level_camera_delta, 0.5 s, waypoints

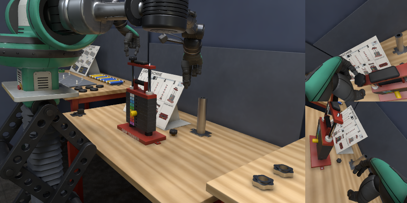R 134 184 982, 0 100 -2, 15 2 99, 44, tips 15 17 124, 24 76 125, 7 76 125, -10 40 66, -21 39 59. L -96 91 1249, 0 100 0, -62 0 -78, 27, tips 15 -15 125, 16 -70 125, 7 -44 74, -10 -40 66, -22 -39 60. Base. Camera 483, 0 25 97, 100 -2 0

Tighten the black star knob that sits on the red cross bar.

R500501500500500500499t500500500i500500500m500500500r500500500l500500500 L499519506500487500495t500493500i499495500m500500500r500500499l500500500 B500500500
